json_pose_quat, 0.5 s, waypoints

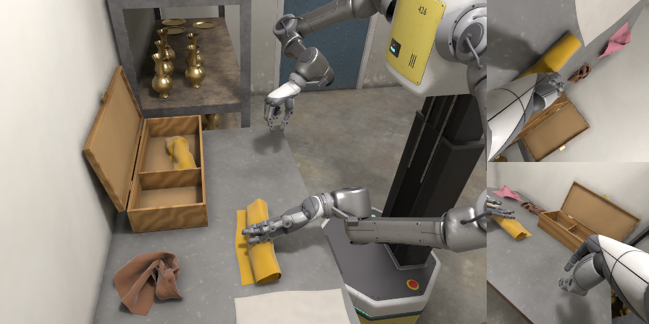R 481 -30 131, 9 19 -98, 97 21 13, 8, tips 16 33 134, 16 68 136, 7 47 80, -11 43 71. L 587 344 142, 84 -4 54, -54 -4 84, 30, tips 30 -104 101, 29 -152 108, 6 -150 124, -19 -156 106. Base. Camera 709 925 742, -9 -78 -61, -99 12 0
{"right": {"position": [0.481, -0.030, 0.131], "rotation": [0.026, -0.618, -0.779, -0.104], "gripper": 0.008, "thumb": [0.016, 0.033, 0.134], "index": [0.016, 0.068, 0.136], "middle": [0.007, 0.047, 0.080], "ring": [-0.011, 0.043, 0.071]}, "left": {"position": [0.587, 0.344, 0.142], "rotation": [0.615, 0.357, 0.322, 0.625], "gripper": 0.030, "thumb": [0.030, -0.104, 0.101], "index": [0.029, -0.152, 0.108], "middle": [0.006, -0.150, 0.124], "ring": [-0.019, -0.156, 0.106]}, "base": [0.000, 0.000, 0.000]}

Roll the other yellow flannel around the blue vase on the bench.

{"right": {"position": [0.481, -0.029, 0.131], "rotation": [0.028, -0.619, -0.779, -0.101], "thumb": [0.016, 0.032, 0.134]}, "left": {"position": [0.612, 0.345, 0.137], "rotation": [0.613, 0.360, 0.324, 0.624], "gripper": 0.032, "index": [0.029, -0.155, 0.104], "middle": [0.005, -0.150, 0.124], "ring": [-0.019, -0.157, 0.105]}, "base": [0.000, 0.000, 0.001]}
